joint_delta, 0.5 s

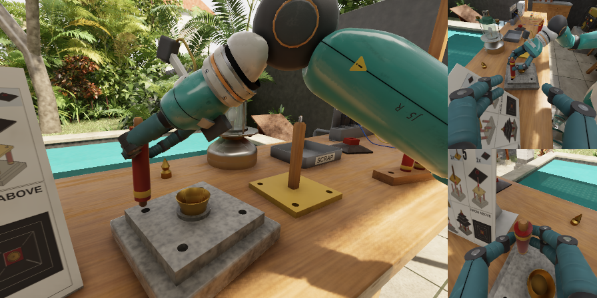R joints 51 33 -32 117 -131 67 -79, 494 25 1007, 48 67 -56, 82 -57 1, 16, tips 0 -17 144, 12 16 146, -12 17 146. L joints 28 80 5 131 -68 56 -104, 378 174 1140, 36 -77 -53, -91 -42 -1, 63, tips 0 41 145, 12 -40 147, -12 -39 146. Torso joints 482. Base. Head -14 16. Camera 199 -23 1084, 93 -23 -28, -24 -97 0

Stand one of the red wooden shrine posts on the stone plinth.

R512495487482494507495485t500519491i500487496m500482493 Lt500500500i500500500m500500500 B500500500 E500500
